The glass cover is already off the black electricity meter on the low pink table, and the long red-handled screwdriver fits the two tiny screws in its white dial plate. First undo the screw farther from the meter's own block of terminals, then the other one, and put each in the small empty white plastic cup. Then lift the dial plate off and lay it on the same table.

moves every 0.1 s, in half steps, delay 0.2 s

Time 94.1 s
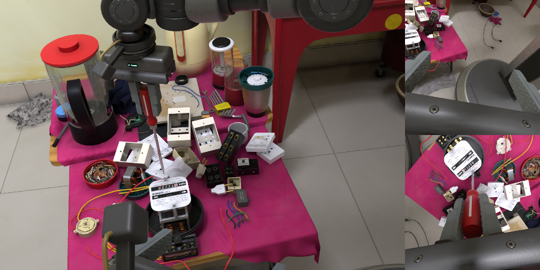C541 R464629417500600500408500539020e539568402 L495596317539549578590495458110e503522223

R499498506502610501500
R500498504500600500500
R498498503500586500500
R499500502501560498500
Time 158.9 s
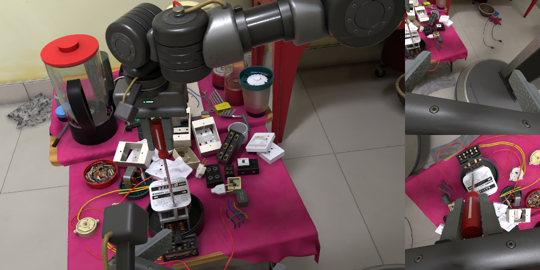C541 R470634398500600500400500495020e544569393 L495596316539549578590495458110e503522223

R507500504500386500500
R506500506500384500500
R503500507500384500500
R502500508500386500500
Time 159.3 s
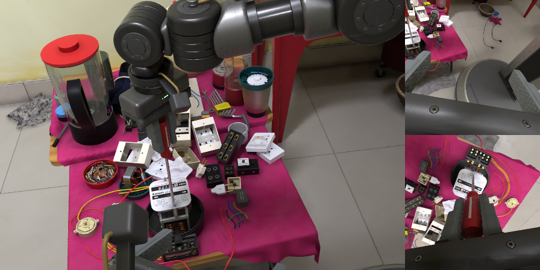C541 R471634399500600500439500421020e548570396 L495596316539549578590495458110e503522223

R500500507500386500500
R499500506500384500500
R497500505500384500500
R496500507500384500500
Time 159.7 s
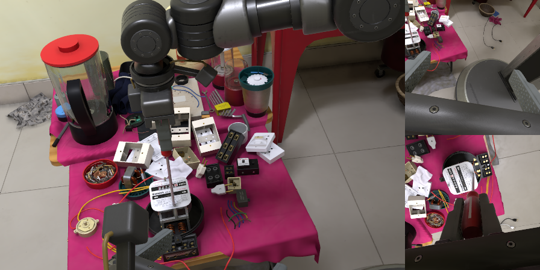C541 R472634400500600500521500402020e549570398 L495596316539549578590495458110e503522223

R496500507500382500500
R493500503500384500500
R493500500500386500500
R493500500500384500500
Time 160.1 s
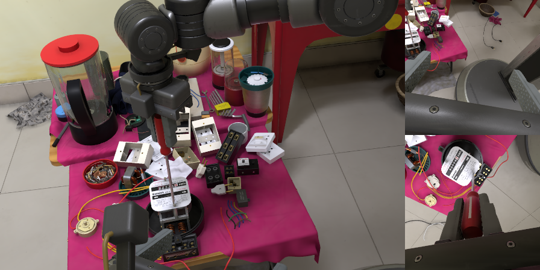C541 R471634402500600500589500454020e545569401 L495596316539549578590495458110e503522223

R493500500500382500500
R494500499500384500500
R493500496500384500500
R493500496500386500500
